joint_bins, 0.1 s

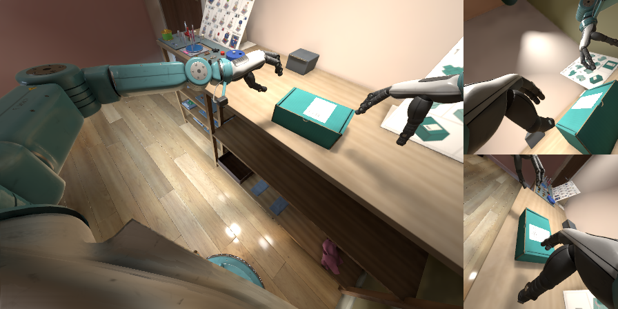R joints 97 47 -67 94 84 -73 3, 602 -195 959, -1 -2 -100, 74 68 -2, 96, tips 15 -12 123, 21 106 124, 4 106 125. L joints 93 51 -87 99 124 2 -41, 661 107 976, 53 -56 -64, -45 46 -76, 44, tips 15 -17 125, 21 -77 125, 4 -77 125. Torso joints 187. Base. Camera 188 29 1229, 53 24 -81, 40 -92 0

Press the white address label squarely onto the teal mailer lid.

128 134 130 132 130 127 129 255 128 128 128 128 128 128 128 128 128 127 128 129 128 128 128 128 119 128 128 128 128 128 128 128 128 128 128 128 128 128
